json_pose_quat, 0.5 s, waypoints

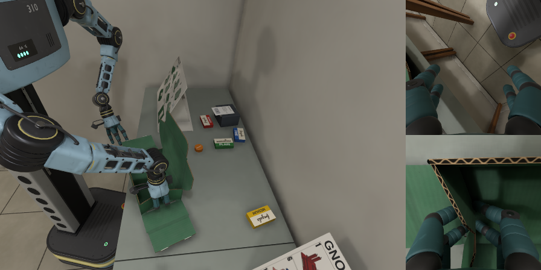R 485 -112 815, 1 -1 -100, -59 80 -2, 0, tips 19 -10 129, 19 5 128, -19 8 128, -19 -8 128. L 167 191 779, 42 -32 -85, -70 48 -53, 105, tips 18 61 131, 19 -60 131, -19 -61 131, -19 61 131. Base. Camera 662 -506 1524, -7 75 -66, 98 17 8
{"right": {"position": [0.485, -0.112, 0.815], "rotation": [0.001, -0.312, 0.950, -0.008], "gripper": 0.000, "thumb": [0.019, -0.010, 0.129], "index": [0.019, 0.005, 0.128], "middle": [-0.019, 0.008, 0.128], "ring": [-0.019, -0.008, 0.128]}, "left": {"position": [0.167, 0.191, 0.779], "rotation": [0.117, -0.446, 0.852, -0.248], "gripper": 0.105, "thumb": [0.018, 0.061, 0.131], "index": [0.019, -0.060, 0.131], "middle": [-0.019, -0.061, 0.131], "ring": [-0.019, 0.061, 0.131]}, "base": [0.000, 0.000, 0.000]}

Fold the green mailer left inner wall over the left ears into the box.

{"right": {"position": [0.483, -0.111, 0.808], "rotation": [-0.001, -0.313, 0.950, -0.005], "thumb": [0.019, -0.007, 0.128], "index": [0.019, 0.001, 0.126], "middle": [-0.019, 0.002, 0.126], "ring": [-0.019, -0.001, 0.126]}, "left": {"position": [0.152, 0.185, 0.770], "rotation": [0.121, -0.461, 0.844, -0.246], "gripper": 0.112, "thumb": [0.018, 0.066, 0.131], "index": [0.019, -0.066, 0.131], "middle": [-0.019, -0.066, 0.131], "ring": [-0.019, 0.066, 0.131]}}
